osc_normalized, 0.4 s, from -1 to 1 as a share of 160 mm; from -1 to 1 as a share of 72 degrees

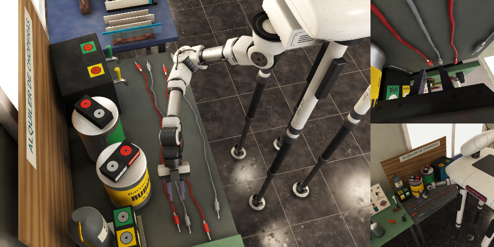R 624 295 66, 7 72 -69, -99 11 0, 32. Base. Camera 708 740 1305, -13 -51 -85, -97 24 0

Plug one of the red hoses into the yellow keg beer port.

[0.082, 0.287, -0.113, 0.000, 0.000, 0.000, 0.42, 0.000, 0.000, 0.000]
